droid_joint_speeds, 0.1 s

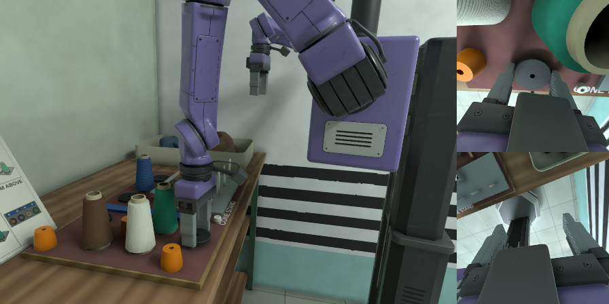R joints 150 64 59 127 -17 -118 97, 357 -231 315, 0 0 -100, 0 -100 0, 94. L joints 146 12 -4 138 -48 -12 46, 326 275 34, 0 0 -100, 5 -100 0, 58. Torso joints 736. Base. Camera 62 762 341, 37 -90 -23, -92 -38 3

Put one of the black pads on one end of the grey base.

[-0.01, 0.01, 0.00, -0.01, 0.00, -0.01, -0.01, 0.00, 0.45, 0.11, 0.55, 0.06, 0.44, -0.74, 0.26, 0.46, -0.003, 0.000, 0.000, 0.00]
